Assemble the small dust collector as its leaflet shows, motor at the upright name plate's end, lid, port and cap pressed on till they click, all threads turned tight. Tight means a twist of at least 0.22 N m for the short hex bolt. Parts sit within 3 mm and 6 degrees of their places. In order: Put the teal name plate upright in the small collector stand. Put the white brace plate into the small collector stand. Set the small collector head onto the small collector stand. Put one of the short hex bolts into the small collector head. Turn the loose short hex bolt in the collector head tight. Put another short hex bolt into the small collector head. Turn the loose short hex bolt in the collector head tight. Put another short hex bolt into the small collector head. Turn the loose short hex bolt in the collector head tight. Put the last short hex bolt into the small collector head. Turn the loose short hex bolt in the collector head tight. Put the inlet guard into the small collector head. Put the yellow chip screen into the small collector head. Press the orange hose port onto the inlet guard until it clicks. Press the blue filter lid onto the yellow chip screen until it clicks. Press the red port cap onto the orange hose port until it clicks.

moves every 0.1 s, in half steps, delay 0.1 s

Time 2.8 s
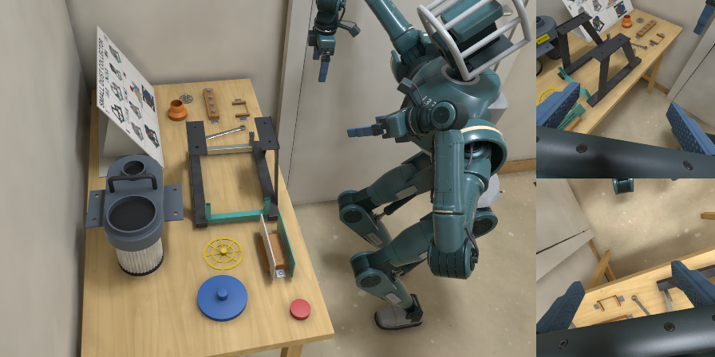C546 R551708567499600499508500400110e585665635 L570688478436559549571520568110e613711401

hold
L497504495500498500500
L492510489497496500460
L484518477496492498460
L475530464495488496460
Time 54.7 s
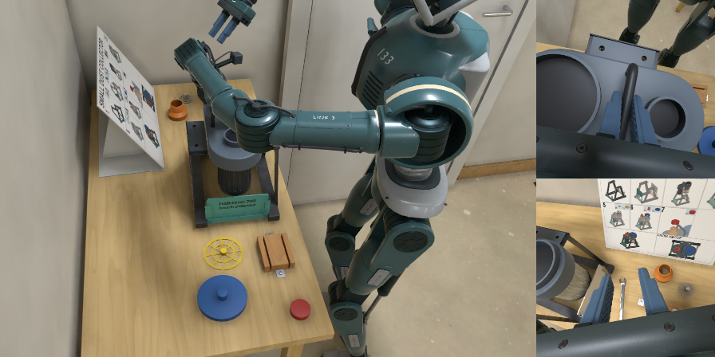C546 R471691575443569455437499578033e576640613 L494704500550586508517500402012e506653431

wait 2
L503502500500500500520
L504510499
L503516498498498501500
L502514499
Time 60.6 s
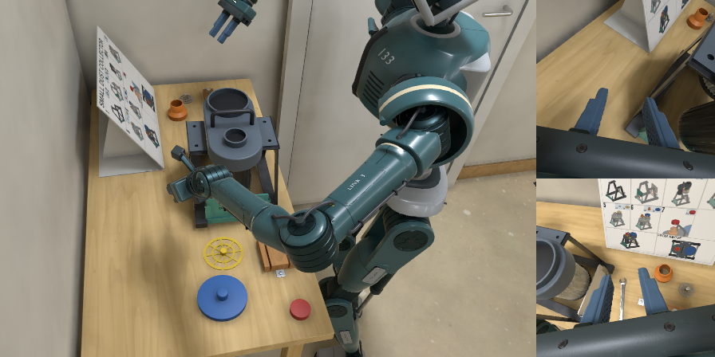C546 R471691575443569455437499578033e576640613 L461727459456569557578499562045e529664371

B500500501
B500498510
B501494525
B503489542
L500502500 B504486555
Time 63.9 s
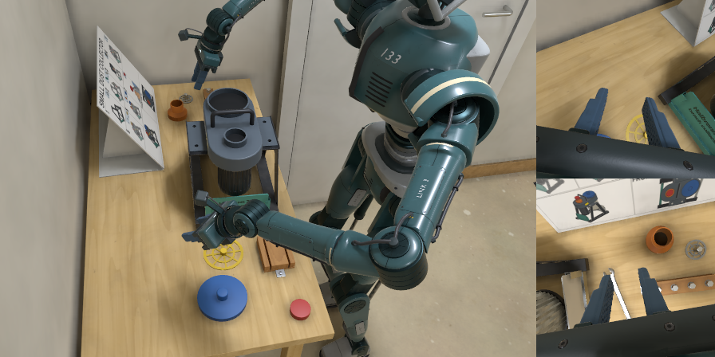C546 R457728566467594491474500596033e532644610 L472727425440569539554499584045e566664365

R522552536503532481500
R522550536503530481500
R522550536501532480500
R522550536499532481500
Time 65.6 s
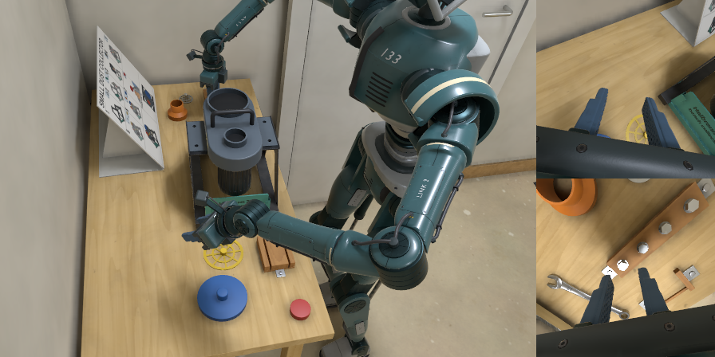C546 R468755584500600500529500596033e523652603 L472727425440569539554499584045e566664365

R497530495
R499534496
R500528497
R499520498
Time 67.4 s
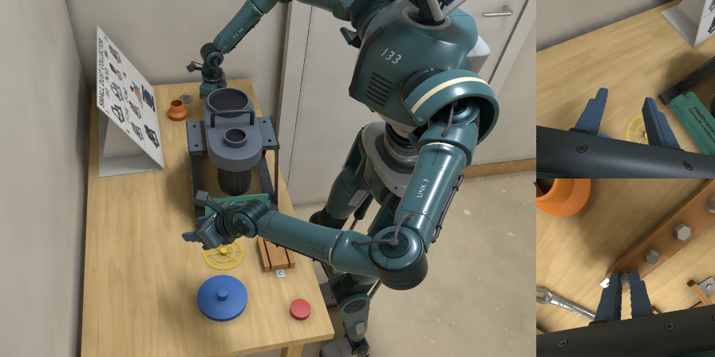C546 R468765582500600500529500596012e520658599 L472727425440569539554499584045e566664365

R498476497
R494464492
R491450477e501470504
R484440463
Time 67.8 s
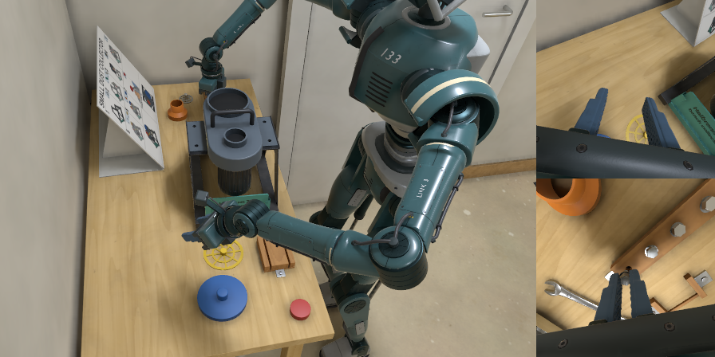C546 R467759581499600500529500596012e521655601 L472727425440569539554499584045e566664365

R478434447
R475430437
R472428429
R474432428
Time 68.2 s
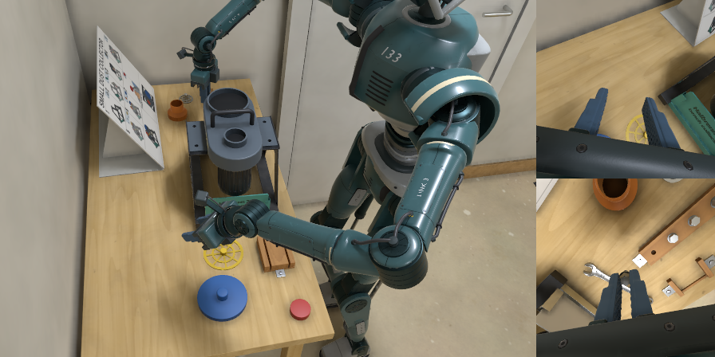C546 R462744569499600500529500596012e519649600 L472727425440569539554499584045e566664365

R475432425
R479434427
R480436426
R483438424e470470460
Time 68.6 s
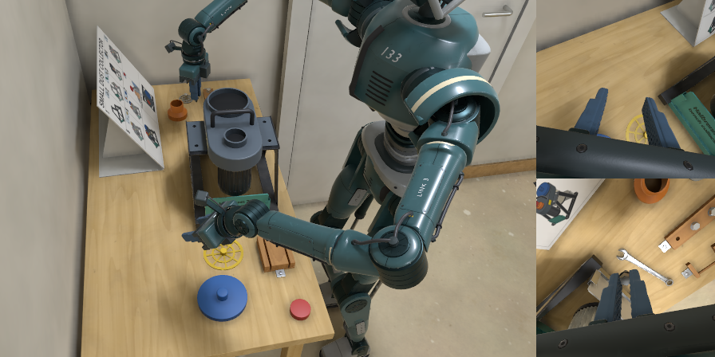C546 R457729553499600500529500596012e514644594 L472727425440569539554499584045e566664365

R487442421
R490444419
R494450419
R501454414
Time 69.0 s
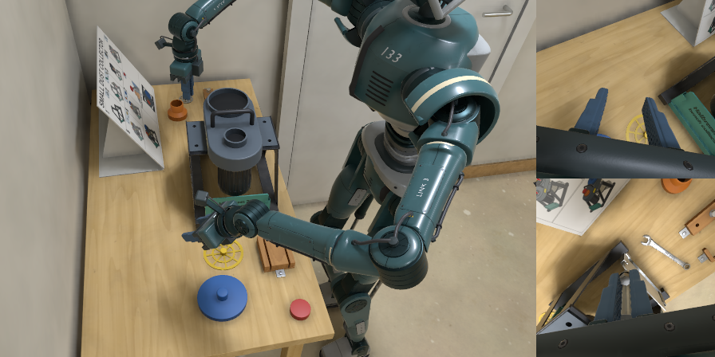C546 R454716535500600500529500596012e508638585 L472727425440569539554499584045e566664365

R509462411
R513472410
R521486412
R527496413e480490443
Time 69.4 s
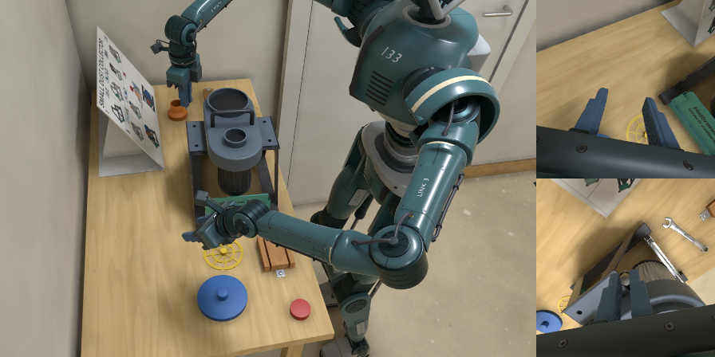C546 R457709515500600500529500596012e502634575 L472727425440569539554499584045e566664365

R531506412
R534514413
R531518422
R526518433
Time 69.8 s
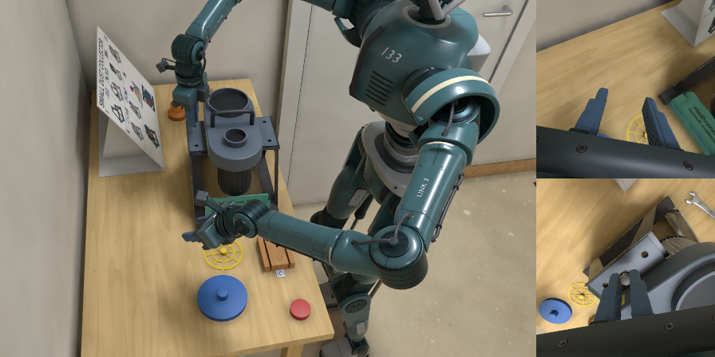C546 R464711496500600500529500596012e498634562 L472727425440569539554499584045e566664365

R518514453
R511510470
R505504487
R502502496
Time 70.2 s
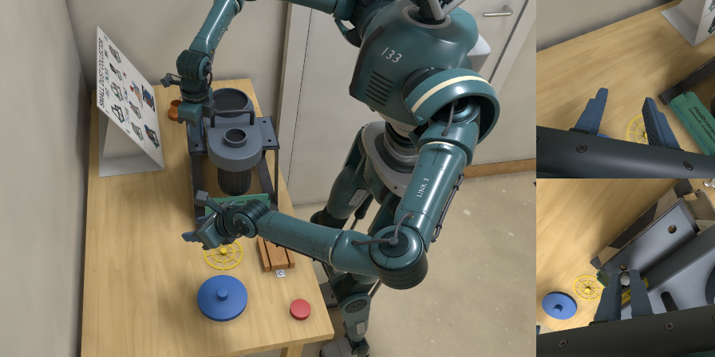C546 R467713487500600499529501596012e497635553 L472727425440569539554499584045e566664365

hold
R500500500
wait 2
R497500500
R496502501
R496506501
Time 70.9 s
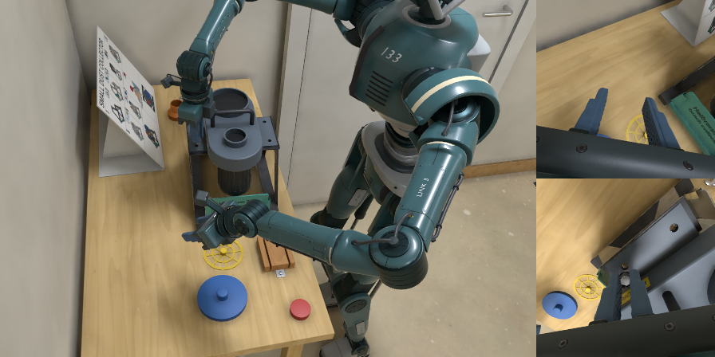C546 R467713487500600499529501596012e496636553 L472727425440569539554499584045e566664365

R497508500
R497508500
R497508500
R497510500
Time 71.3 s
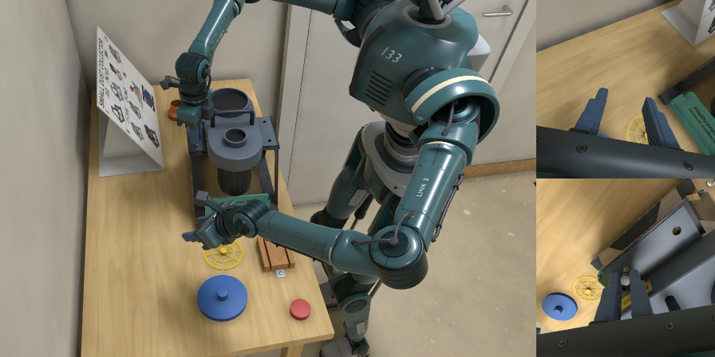C546 R467715487500600499529501596012e496637553 L472727425440569539554499584045e566664365

R500510500
R500510500
R500510500
R500500500
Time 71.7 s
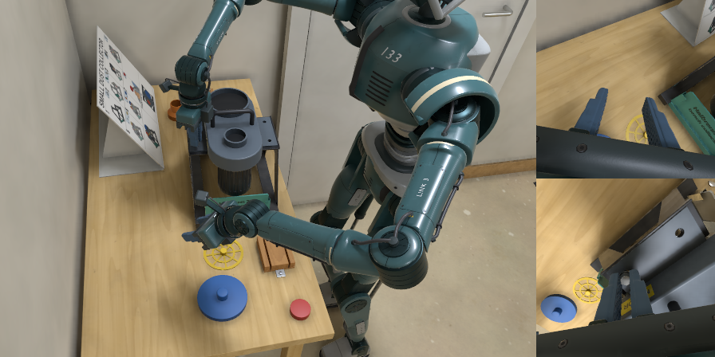C546 R466717487500600499529501596012e496637552 L472727425440569539554499584045e566664365

hold
hold
hold
hold
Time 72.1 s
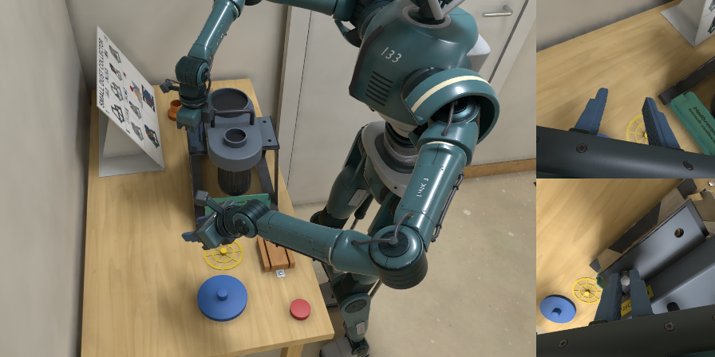C546 R466717487500600499529501596012e496638552 L472727425440569539554499584045e566664365

hold
R498500497501500502500
R498504494
hold
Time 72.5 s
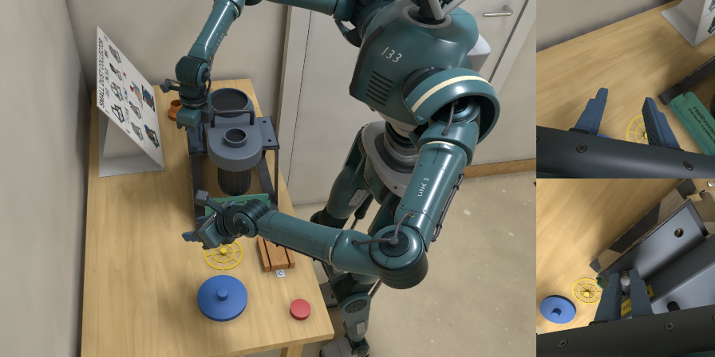C546 R466717487500600500529500596012e496638552 L472727426440569539554499584045e566664365

R501502494
R500502497
R500502500
R498502501
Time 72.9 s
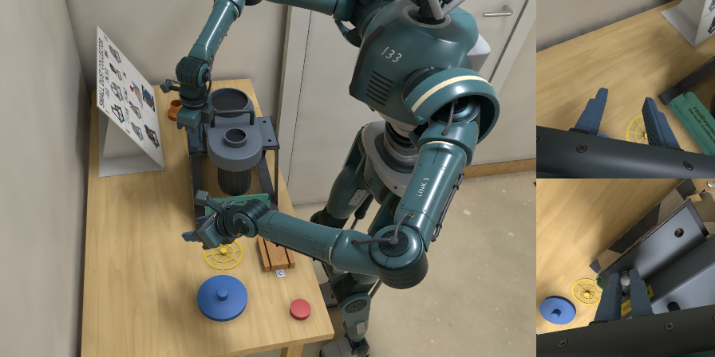C546 R466717487499600500529500596012e496638552 L472727425440569539554499584045e566664365

R496502501
R494502499
R493502497
R494502495
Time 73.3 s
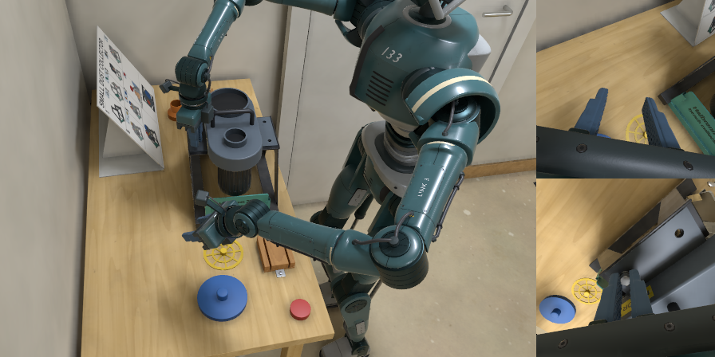C546 R466717487500600500529500596012e496638552 L473727425440569539554499584045e566664365

hold
R495502493
R498502494
hold
R498502497
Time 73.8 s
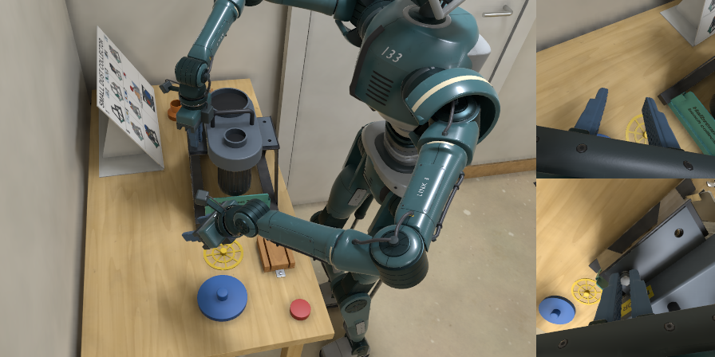C546 R466717487500600501529499596012e496638551 L473727426440569539554499584045e566664365

hold
hold
R498502497498504501500
R498502497498520501500
R498502497500542500500
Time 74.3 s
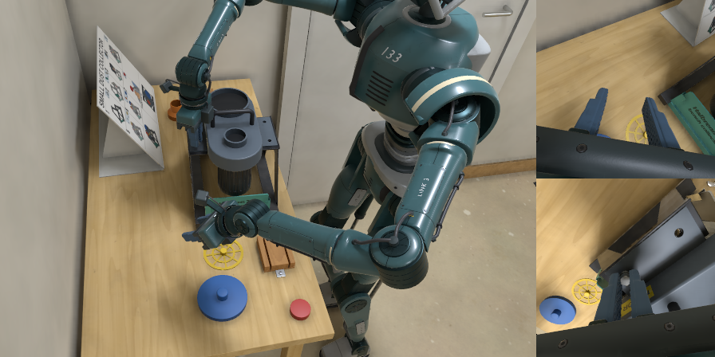C546 R466717487500600500530500595012e496638552 L472727426440569539554499584045e566664365

R498504497500566500500
R498504497500584503500
R497504495500590503500
R497502495501590502500
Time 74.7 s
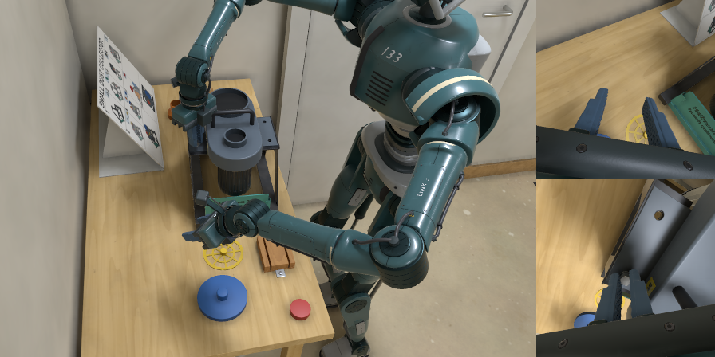C546 R467717487500600500569500572012e496637551 L473727426440569539554499584045e566664365

R497504495498578501500
R497504495498560501500
R497504495498534501500
hold
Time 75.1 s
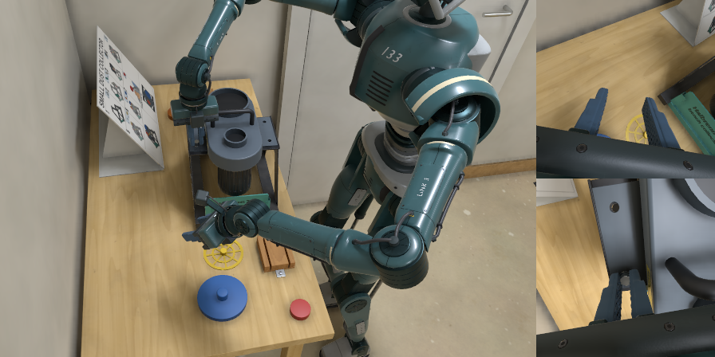C546 R467717487500600501597500523012e496636551 L473727426440569539554499584045e566664365

hold
R498500497
R497500495497502502510
R497500495497502502507
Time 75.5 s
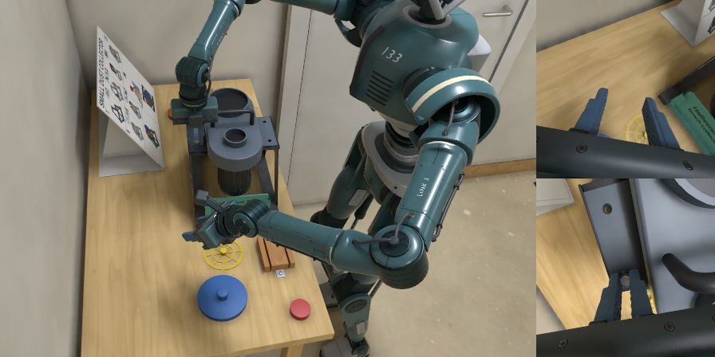C546 R467717487500600500598500518012e496636551 L473727426440569539554499584045e566664365

hold
hold
hold
hold
R501500502502478499500
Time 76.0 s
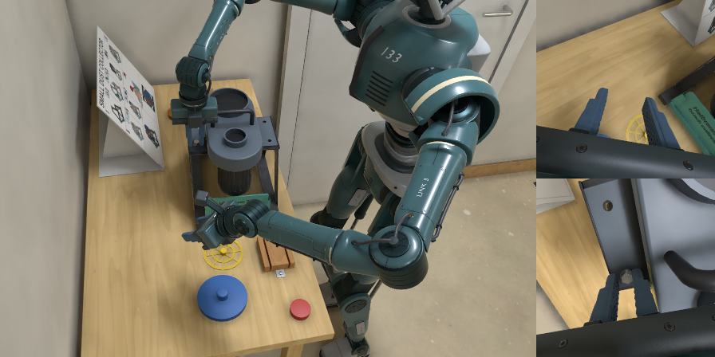C546 R466717486499600499598501518019e496636551 L472727425440569539554499584045e566664365

R502500503502452499500
R502500503500424497500
R501500502500404497500
R500500500499396496500
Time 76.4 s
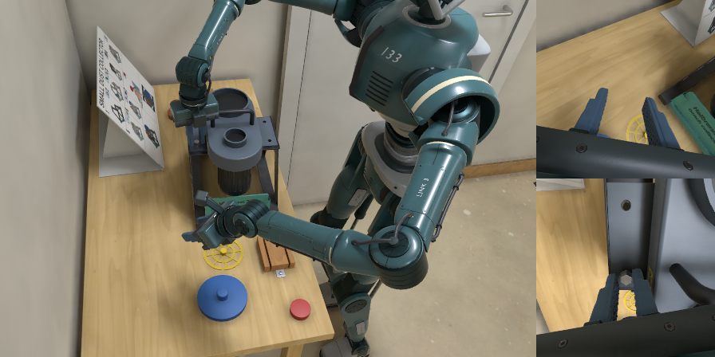C546 R467717487500600500587500549019e496637552 L472727425440569539554499584045e566664365

R500500500499394496500
R500500500499394496500
R500500500499392496500
R500500500498394497500
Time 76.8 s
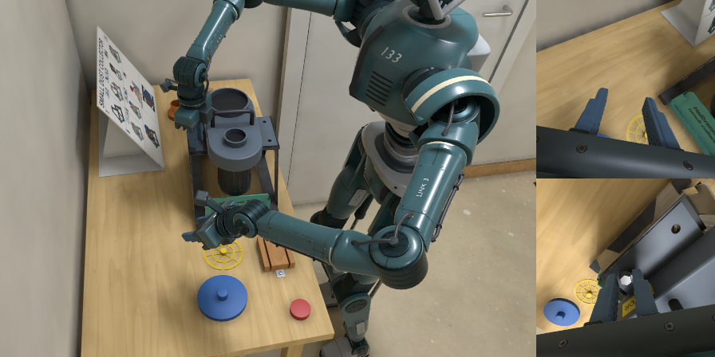C546 R467717487503600501526498597019e496640552 L472727425440569539554499584045e566664365

R500500500496394498500e499504498
R501502502495394496500
R500500500497394495500
R500500500498394497500
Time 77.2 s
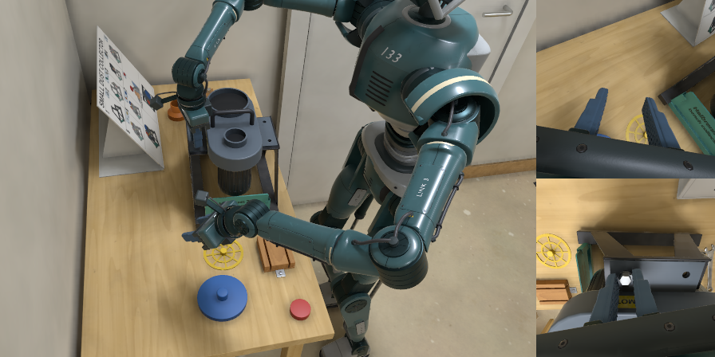C546 R467717487504600502448500586019e496641552 L472727425440569539554499584045e566664365

R500500500496394498500
R500500500495392496500
R500500500495394496500e500502500
R500500500495394496500
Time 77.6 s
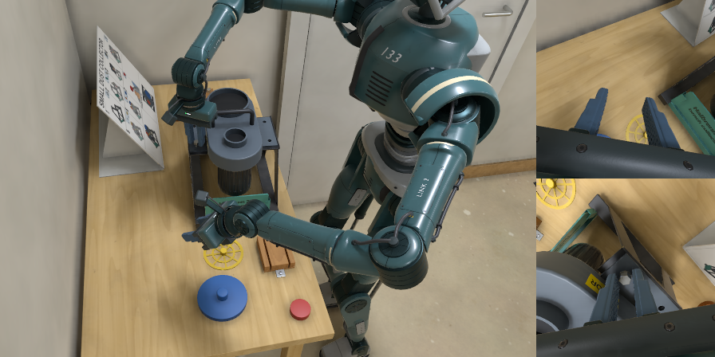C546 R467717487504600503402503521019e496643552 L472727425440569539554499584045e566664365

R500500500496396498500
R500500500496396498500
R500500500497392495500
R500500500497394495500e499500496
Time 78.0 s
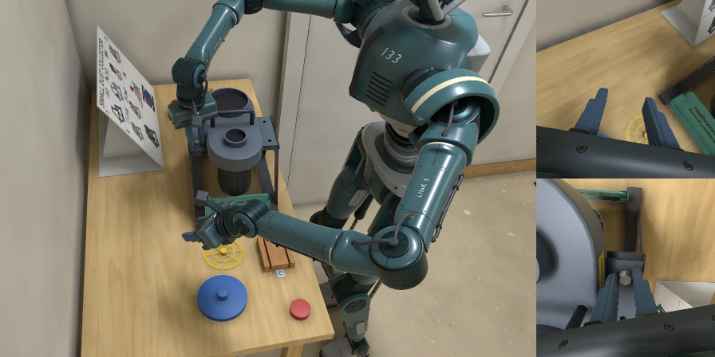C546 R467717487503600503417504445019e496644552 L472727425440569539554499584045e566664365

R500500500496394498500
R498500501496394498500
R500500500495394496500
R500500500497394495500
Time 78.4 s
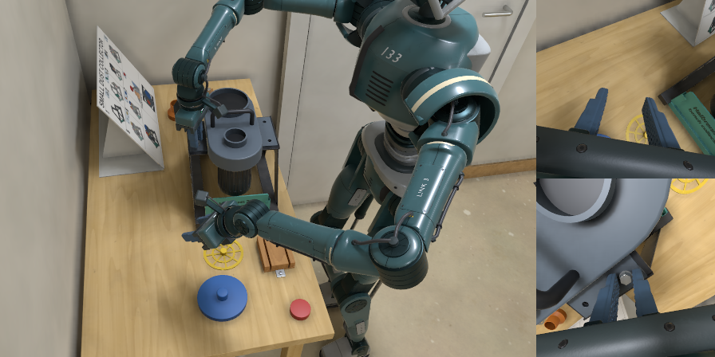C546 R467717487503600503482504402019e496644552 L472727425440569539554499584045e566664365

R500500500498398497500
R500500500496416498500
R500500500497440500490
R500500500499468498500
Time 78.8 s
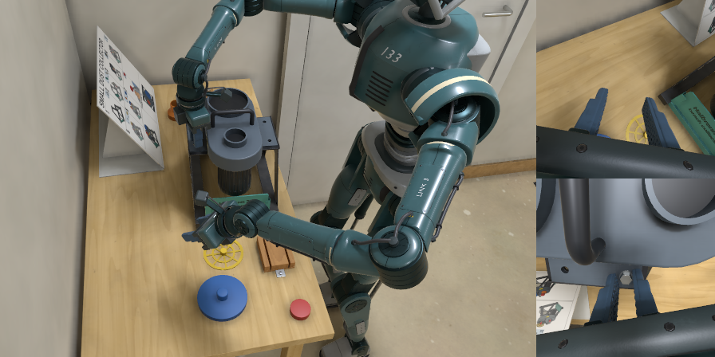C546 R467717487503600503547502412019e496645552 L472727425440569539554499584045e566664365

hold
R498500501500498500500
hold
R498500501500500500497
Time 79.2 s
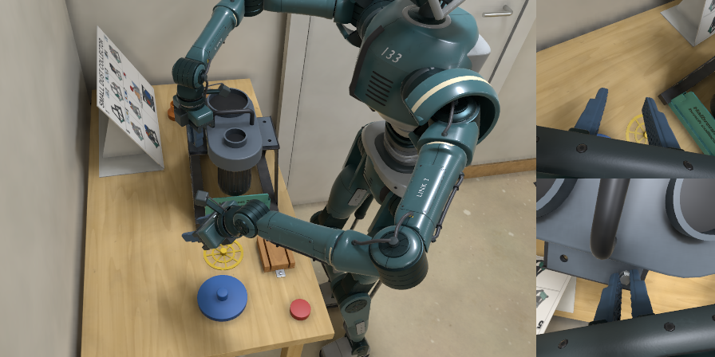C546 R467717487503600503565500424012e496646552 L472727425440569539554499584045e566664365

R498500501500504500497
R498500501501524502505
R498500501504548502500e499492496
R498500501504574502500
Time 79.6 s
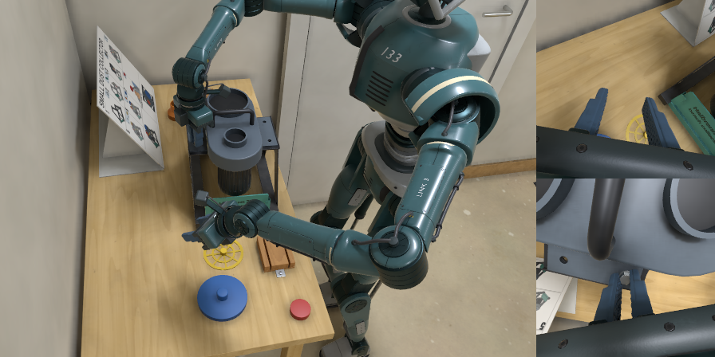C546 R467717487503600503559500419012e496646552 L472727425440569539554499584045e566664365

R498500501505594504500
R498500501505604504500
R500502500505606504500
R500502500503608505500
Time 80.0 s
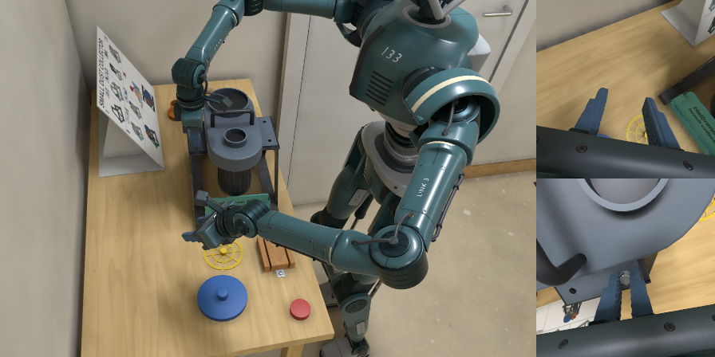C546 R467717487504600503498503400012e496645552 L472727425440569539554499584045e566664365

R500502500505606504500e500492500
R500502500505606504500
R500502500505606504500
R500502500505606504500
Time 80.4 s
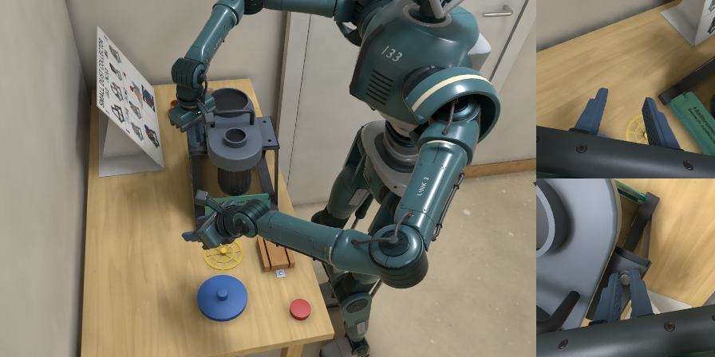C546 R467717487504600503426505433012e496644552 L472727425440569539554499584045e566663365

R500502500504606502500
R500502500502606503500e500490500 Le499500498
R500502500503606505500
R500502500505606504500
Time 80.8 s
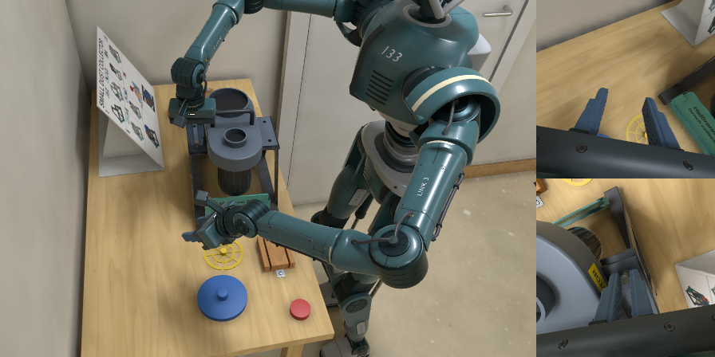C546 R467717487504600502400504507012e496643552 L472727425440569539554499584045e565663365

R500502500505606504500
R499502498505606504500
R499502498504608502500
R498502501504606502500
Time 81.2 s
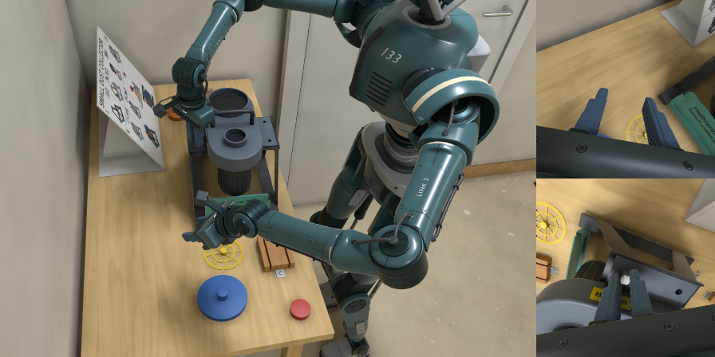C546 R467717487504600502428501570012e496641551 L472727425440569539554499584045e565663365

R498502501505606504500
R498502501505606504500e500486497
R498500501505606504500
R498500501505606504500
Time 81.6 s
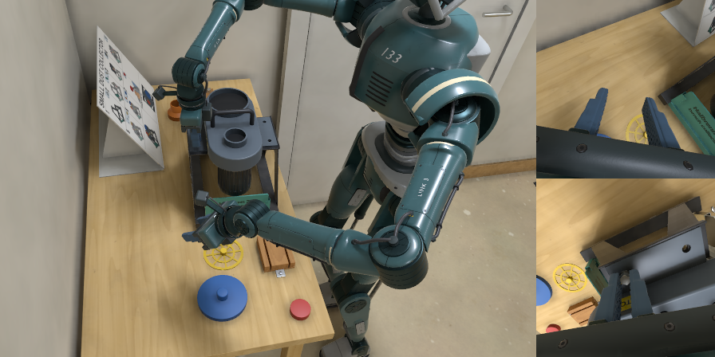C546 R467717487504600501511498599012e496640551 L472727425440569539554499584045e565663365

R498502501505606504500
R498502501505608504500
R498502501505602504500
R498500501504584502500
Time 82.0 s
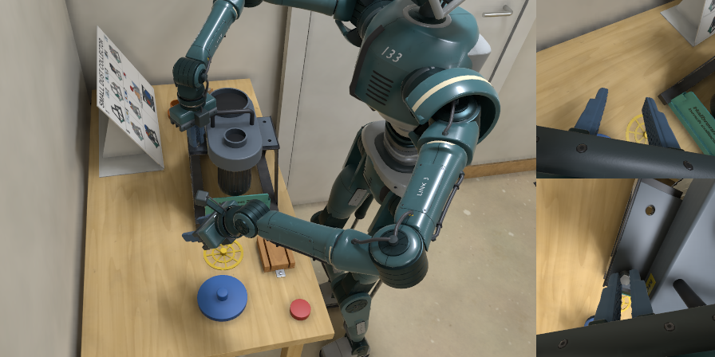C546 R467717487503600501579497561012e496638551 L473727425440569539554499584045e565663365

R498500501504560502510
R498500501503532500507
hold
R502500499500502500500
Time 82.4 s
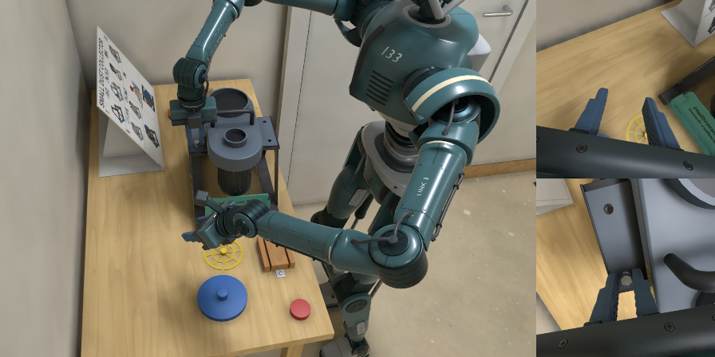C546 R466717487502600502598497518019e496637550 L472727425440569539554499584045e565663365

hold
hold
hold
R500500500499478498500
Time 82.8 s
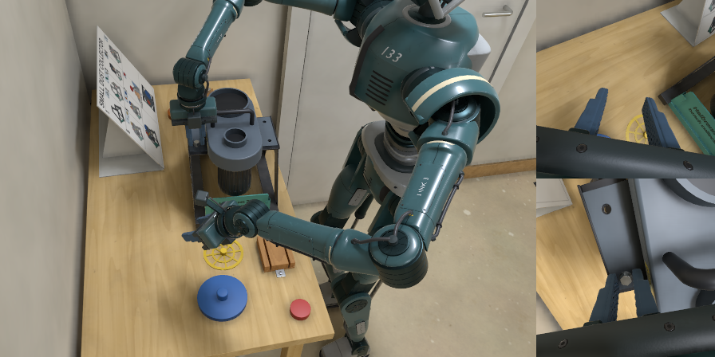C546 R467718487502600502598497518019e496637550 L472727425440569539554499584045e565663365

R500500500499452498500
R500500500499424498500
R500500500496404498500
R500500500495396496500e500506503
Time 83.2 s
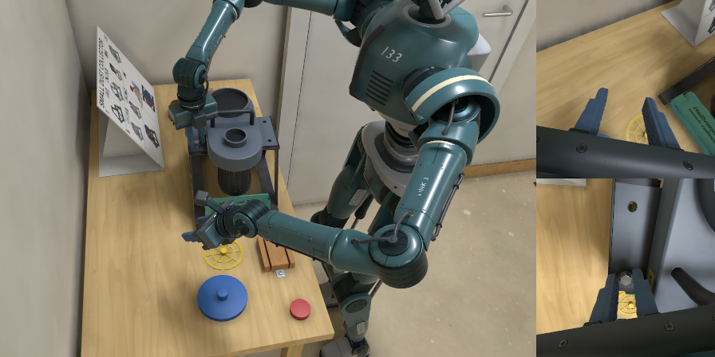C546 R467717487502600502582497558019e496638550 L472727425440569539554499584045e565663365

R500500500497394495500
R500500500496392498500
R502500499496394498500
R500500500495394496500
